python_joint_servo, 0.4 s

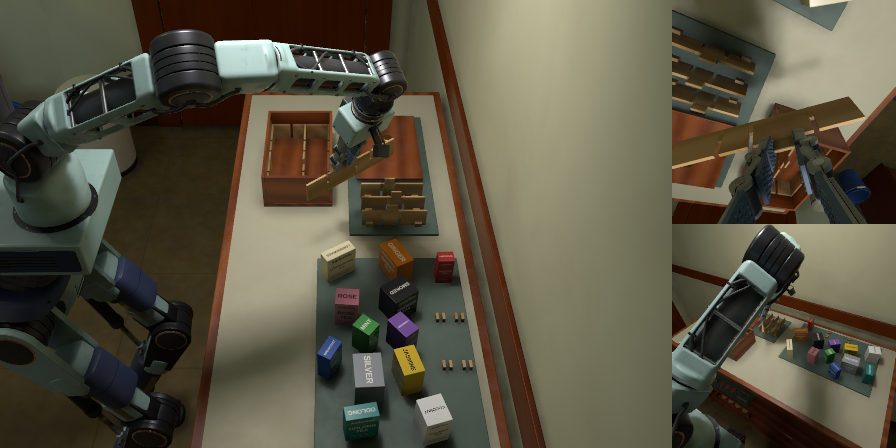R joints 19 55 47 75 -16 70 -106, 564 170 192, -22 33 -92, -79 -61 -3, 23. Torso joints 369. Base. Camera 528 -906 1077, 1 71 -71, 100 -1 1
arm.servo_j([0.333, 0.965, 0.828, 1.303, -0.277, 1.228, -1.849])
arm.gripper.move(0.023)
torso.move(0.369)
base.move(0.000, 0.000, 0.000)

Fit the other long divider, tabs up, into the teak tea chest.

arm.servo_j([0.173, 1.017, 0.888, 1.250, -0.376, 1.376, -2.094])
arm.gripper.move(0.011)
